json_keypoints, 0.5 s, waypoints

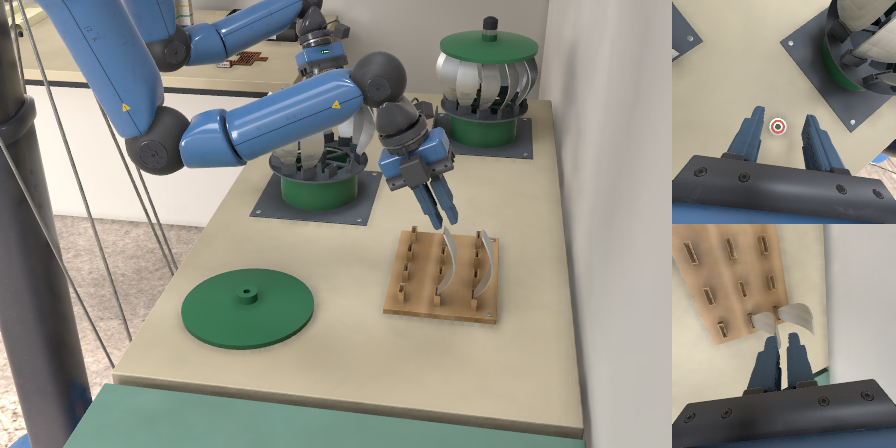R 604 -267 162, 43 -9 -90, 88 -19 43, 13. L 461 325 102, 24 -44 -86, -87 -50 1, 46. Base. Camera 424 -1307 750, 2 87 -50, 100 -3 -1
{"right": {"points": [552.9, -256.5, 270.5, 589.4, -263.6, 155.2, 618.8, -269.8, 169.7]}, "left": {"points": [431.8, 377.3, 206.1, 432.6, 308.4, 102.6, 489.7, 341.0, 102.2]}, "base": [0.0, 0.0, 0.000]}

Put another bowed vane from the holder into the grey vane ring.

{"right": {"points": [550.8, -256.2, 262.5, 587.4, -263.5, 147.2, 616.8, -269.7, 161.7]}, "left": {"points": [430.1, 377.6, 205.7, 431.8, 308.5, 102.3, 488.9, 341.1, 102.3]}}
